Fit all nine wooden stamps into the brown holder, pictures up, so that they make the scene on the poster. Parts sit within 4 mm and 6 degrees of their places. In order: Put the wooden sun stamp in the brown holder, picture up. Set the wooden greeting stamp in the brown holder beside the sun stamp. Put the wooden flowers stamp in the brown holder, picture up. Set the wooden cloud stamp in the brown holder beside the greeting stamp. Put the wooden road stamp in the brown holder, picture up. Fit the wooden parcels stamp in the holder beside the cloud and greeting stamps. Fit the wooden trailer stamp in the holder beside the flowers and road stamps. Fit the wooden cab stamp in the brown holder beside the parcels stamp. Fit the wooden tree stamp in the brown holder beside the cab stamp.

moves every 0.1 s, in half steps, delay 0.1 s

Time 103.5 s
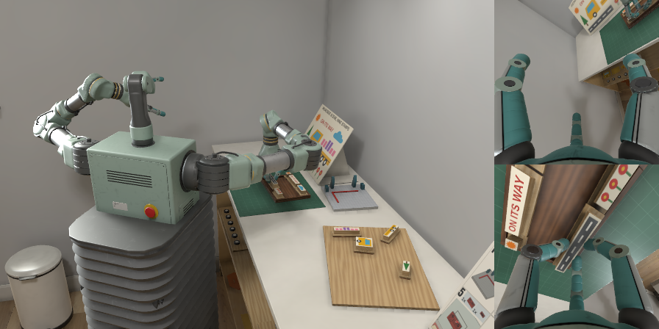C523 R520699673499600499403499474025t500479647i518510646m482511646e548648609 L410619682574537556540543419142t500582647i571459647m429459647e311639659

R494508502496500499500
R492504502
R494502502502500501500
R499502498505500503500
R503504495507500502500
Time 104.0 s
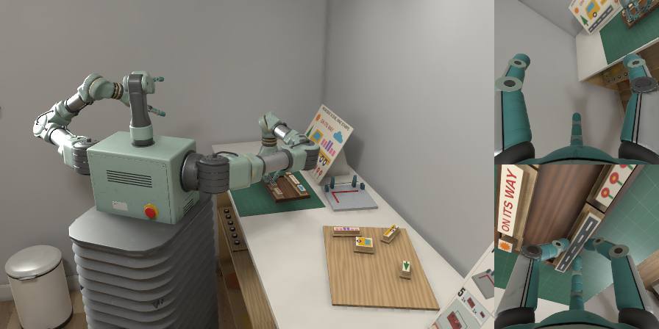C523 R519701674499600497403499475025t500479647i518510646m482511646e547648611 L410619682574537556540543419142t500582647i571459647m429459647e311639659

R503506495
R501506496504500501500
R498504499
hold
hold
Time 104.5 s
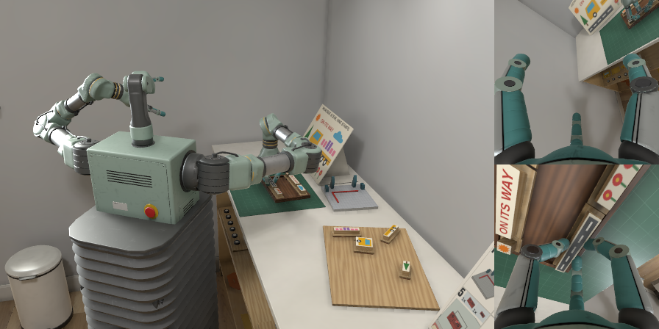C523 R519703673498600500403499475025t500479647i518510646m482511646e548650609 L410619682574537556540543419142t500582647i571459647m429459647e311639659

Rt500503499i500498500
Rt500501500i500499500m500499500
Rt500499500i501500500m499500500
Rt500498500i502501500m498501500
Rt500497500i503502500m496502500
Rt500496500i504502500m496503500
Rt500492499i507504500m493504500
Rt500494499
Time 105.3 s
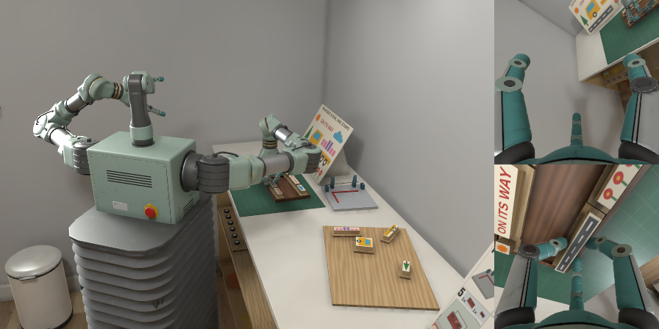C523 R519703674498600500403498474034t500474647i521512647m479513646e548651609 L410619682574537556540543419142t500582647i571459647m429459647e311639659

hold
hold
R499494498i501501500
R499484498
R501472496
R504450493508496500500
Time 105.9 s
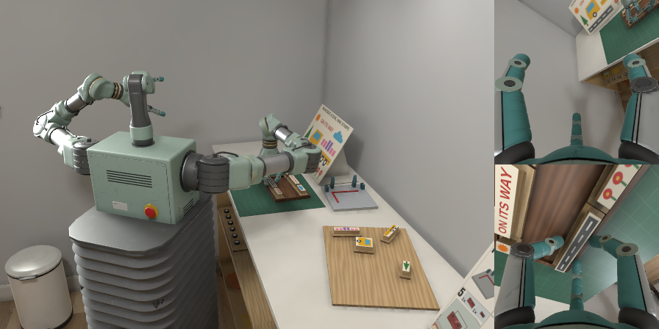C523 R519702674498600500403498475045t500469646i527515647m474516646e548650609 L410619682574537556540543419142t500582647i571459647m429459647e311639659

R509434489516492499500
R521422481534482496500
R534422469548474492500
R549428456559468487500
R562436444563466481500
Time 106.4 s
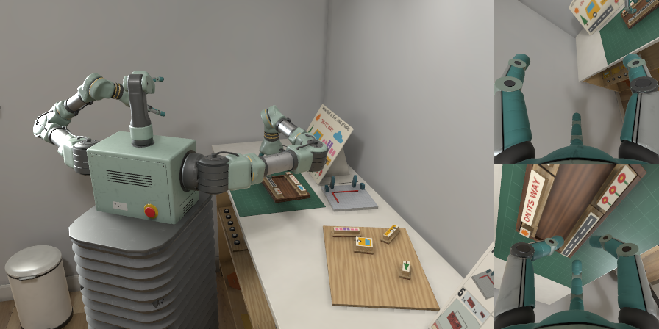C523 R522690672500599515406505467045t500469646i527516647m474516646e553646601 L410619682574537556540542419142t500582647i571459647m429459647e311639659

R572448434563466473500
R581456428559468466500
R585466420554470459500
R589474413546472453500
R591482406538476447500
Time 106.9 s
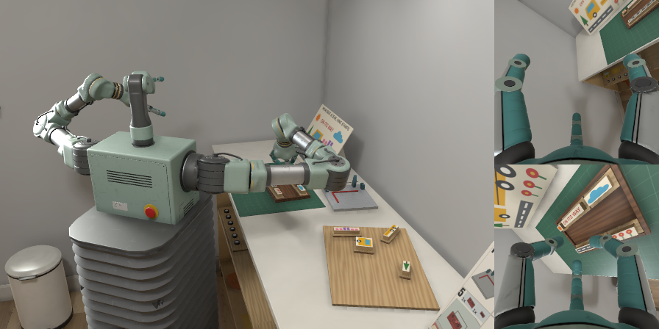C523 R537679660509582556420540455045t500469646i527516647m474516646e565647567 L410619682574537556540543419142t500582647i571459647m429459647e311639659

R593486401529478443500
R594490395512480444500
R595492386496482445500
R593494380484484446500
R590496375475486451500
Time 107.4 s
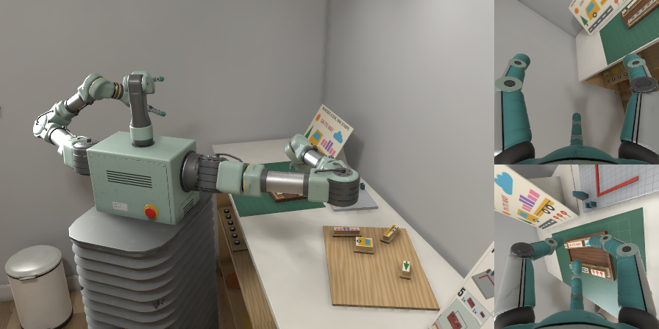C523 R557676640527564572450573454045t500469646i527516647m474516646e562639530 L410619682574537556540543419142t500582647i571459647m429459647e311639659

R581498373463486459500e452442404
R572502372451484471500e454444424
R561506371442484482500e459446439
R551512370438482494500
R537520372434480503500
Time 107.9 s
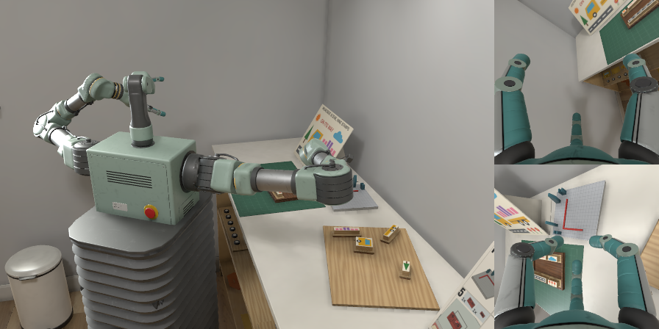C523 R574677613538573557477567430045t500469646i527516647m474516646e552626509 L410619682574537556540543419142t500582647i571459647m429459647e312639659

R525528374435478513500
R515538383436476523500
R508548393438476531500
R504554417446476535500
R502558439455478537500
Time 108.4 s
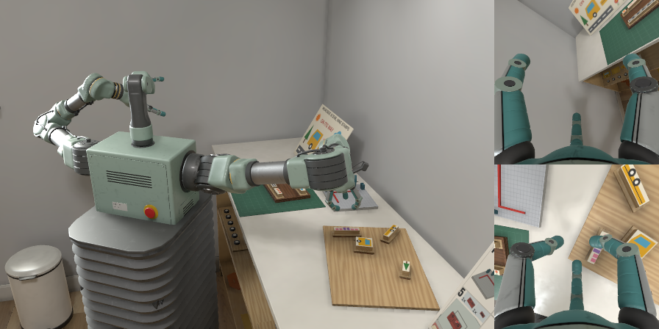C523 R579685587523594524486527405045t500469646i527516647m474516646e547615507 L410619682574537556540543419142t500582647i571459647m429459647e312639659

R502554464466480531500
R500546479476484524500
R499536490486488515500
R498524494
R497514497
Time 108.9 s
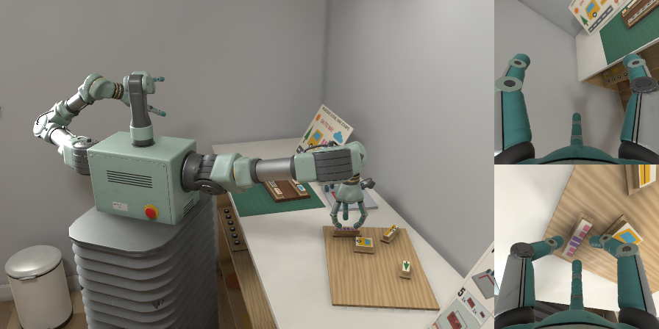C523 R579696578501600501496501400045t500469646i527516647m474516646e553616515 L410619682574537556540543419142t500582647i571459647m429459647e312639659

hold
R498500499499500498500
hold
hold
hold
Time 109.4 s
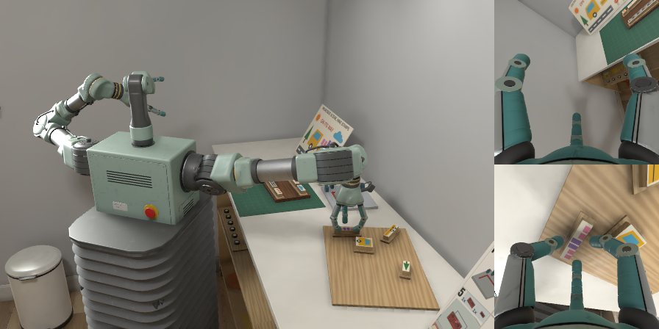C523 R579698578500600500497500400045t500469646i527516647m474516646e553617516 L410619682574537556540543419142t500582647i571459647m429459647e311639659

R498506499t500508500i493496500m506496500
R495514497500502500500t500501500i498499499m501499500
R495520497t500502499i496497498m503498499
R496518499t500505500i496497500m503498500
R498512499t500504501i498498501
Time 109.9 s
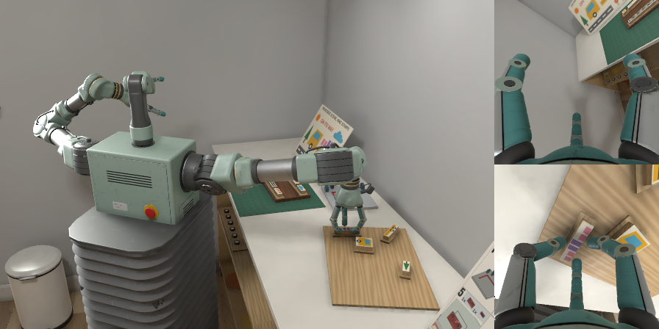C523 R579700578500600500496500400038t500472646i523513646m477514646e554617516 L410619682574537556540543419142t500582647i571459647m429459647e311639659

Rt500503501i498499501
Rt500504500i497499500m503498500
Rt500503499i497499499m502499500
R498490499t500503499i496498499m503498499
R498482499t500503499e499502496
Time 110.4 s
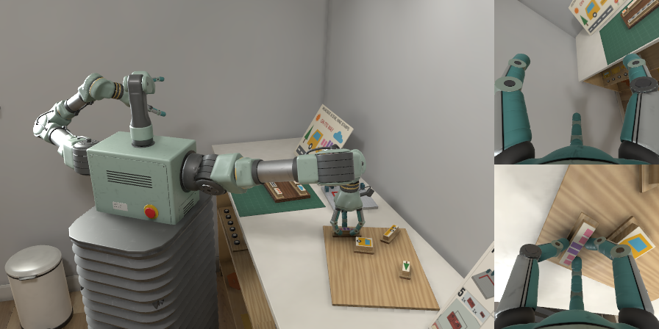C523 R579702578500600500496500400028t500478647i519511646m481512646e554618517 L410619682574537556540543419142t500582647i571459647m429459647e312639659

R498466499
R499456498t500503499
R499456498
R498464499
hold
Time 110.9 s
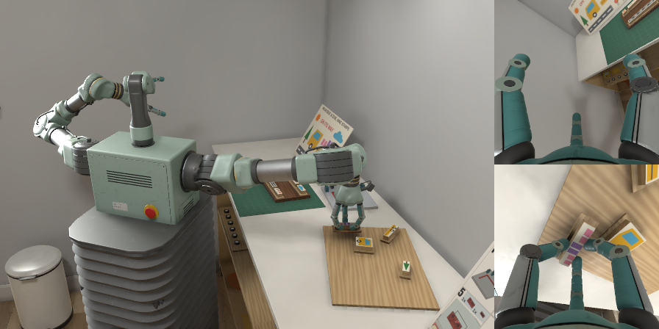C523 R579697578500600500496500400026t500479647i517511646m482511646e553617515 L410619682574537556540543419142t500582647i571459647m429459647e312639659

R498488499
hold
hold
hold
R498490499503502495500t500503499i500497500m501498500
R498482499507506489500
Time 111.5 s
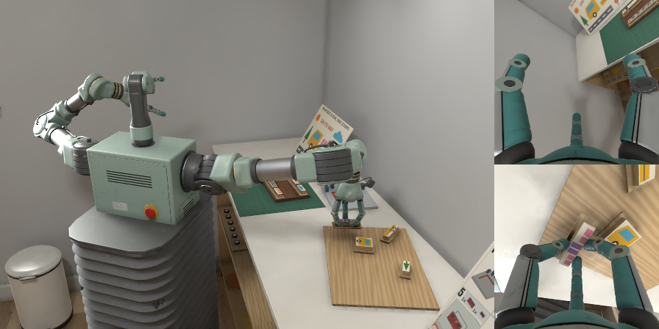C523 R579694578500600500496500400026t500479647i517511646m482511646e553616515 L410619682574537556540543419142t500582647i571459647m429459647e312639659

R495466504519514480500
R493454512529520470500
R495446531538526461500
R492446550547530456500e473510452
R489454574556530458500
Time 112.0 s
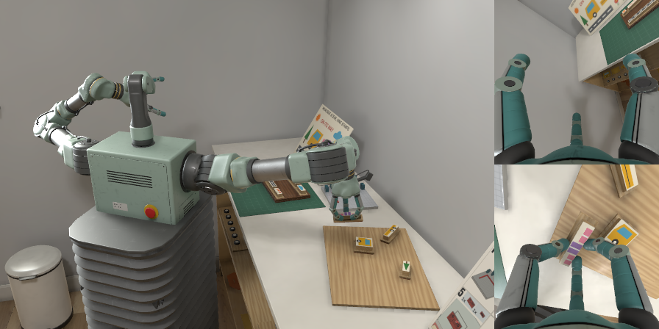C523 R579688580516598512487514402025t500478647i518510646m482511646e548612508 L410619682574537556540543419142t500582647i571459647m429459647e312639659

R485462594561530467500
R480472613565530478500
R472480623564530491500
R461486633560530505500
R450490638552528520500i499499499m500497499
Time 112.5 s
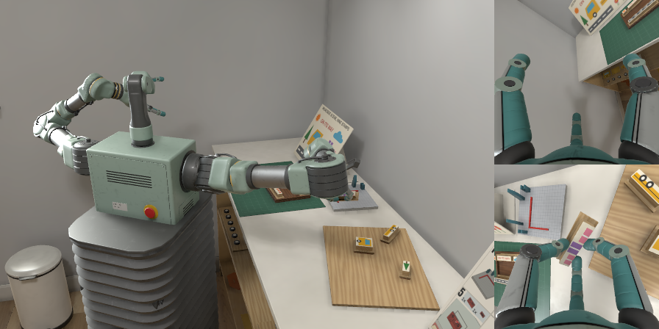C523 R577680600542580543475556421025t500478647i518510646m482511646e549621506 L410619682574537556540543419142t500582647i571459647m429459647e312639659

R440494639543528533500
R433496637535528542500
R429498632523528549500
R427498624510528553500
R424500615493530554500
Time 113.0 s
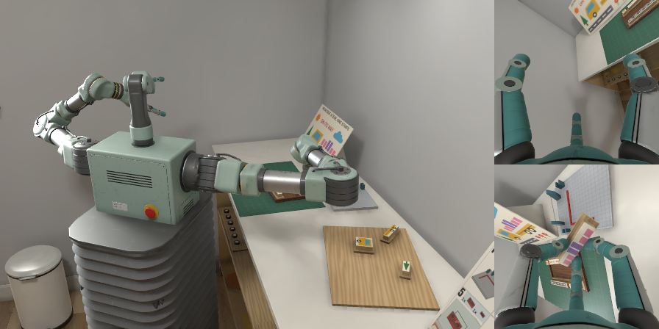C523 R566679630537573558447567448025t500478647i517511646m482510646e561637528 L410619682574537556540543419142t500582647i571459647m429459647e312639659

R424502607479532554500e515556696
R423508596466532552500
R423512586454534549500i500497500m500499500
R426520574446536543500
R432528564442538536500
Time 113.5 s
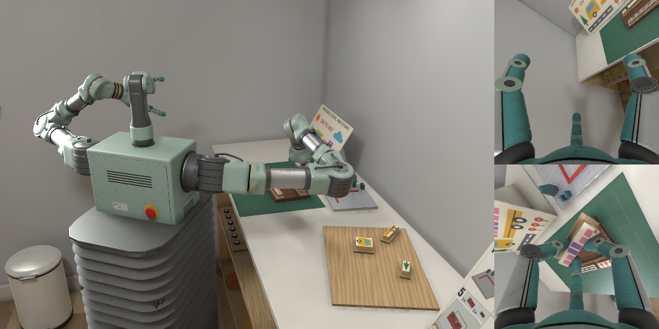C523 R552681650519588543418538457025t500478647i517511646m482510646e565648566 L410619682574537556540543419142t500582647i571459647m429459647e312639659

R445540552445536527500
R459552537452530521500
R475560522468520512500
R488562510
R494550502494504502500
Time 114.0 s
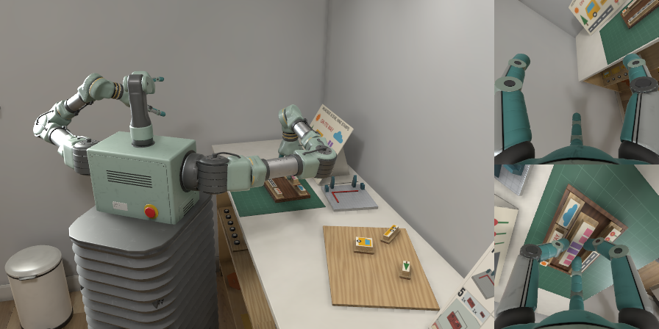C523 R539691662501600502404502473026t500478647i517510646m482511646e557647594 L410619682574537556540542419142t500582647i571459647m429459647e311639659

R499534498
R499516498
hold
hold
hold
